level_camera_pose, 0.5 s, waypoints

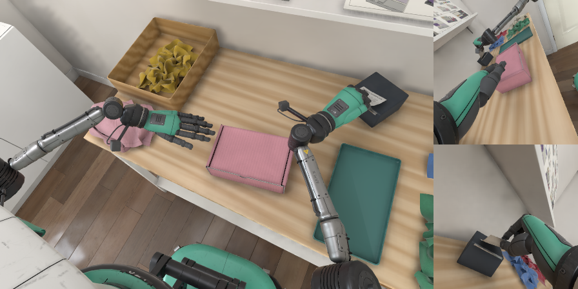R 266 641 427, 65 64 41, 55 -77 34, 0, tips 15 41 124, 17 52 126, 6 44 65, -10 41 58, -22 41 53. L -238 677 364, 21 98 -2, -97 21 11, 30, tips 55 -104 75, 27 -144 97, 4 -153 102, -18 -145 97, -39 -121 88. Base. Camera 776, -17 88 45, 98 19 0
R566660357565564541555423534000t500500500i500500500m500500500r500500500l500500500 L440669341521598498403521511030t500500500i500500500m500500500r500500500l500500500 B500500500

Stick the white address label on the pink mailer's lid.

R563652354565564541555423534000t500505498i500493497r499500500 Lr500501500l500498497
